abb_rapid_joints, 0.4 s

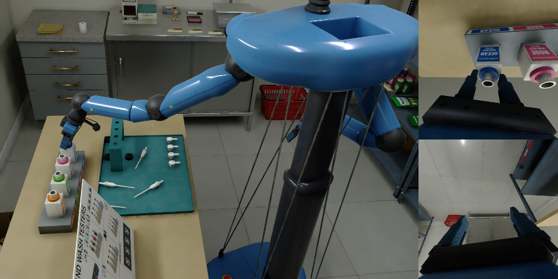R joints -4 -60 143 -3 -52 5, 211 -215 129, 52 0 -85, 0 100 0, 94. L joints 50 46 43 -3 -65 7, 512 756 133, 22 34 -91, -84 54 0, 46. Torso joints 793. Base. Camera -945 868 1160, 72 -39 -58, -43 -90 7
T_ROB_R: MoveAbsJ [-4.1,-60.2,143.1,-2.9,-51.6,5.3], vmax, fine, tool0;
T_ROB_R: g_MoveTo 94.0;
T_ROB_L: MoveAbsJ [50.5,45.9,42.8,-3.0,-65.0,7.2], vmax, fine, tool0;
T_ROB_L: g_MoveTo 46.3;
Set_torso [793.5];
Set_base [0.0,0.0,0.0];

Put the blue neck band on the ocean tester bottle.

T_ROB_R: MoveAbsJ [-4.0,-60.2,143.2,-2.9,-51.6,5.2], vmax, fine, tool0;
T_ROB_L: MoveAbsJ [50.5,45.5,44.8,-2.9,-66.7,7.1], vmax, fine, tool0;
T_ROB_L: g_MoveTo 53.9;
Set_base [0.0,0.1,0.0];
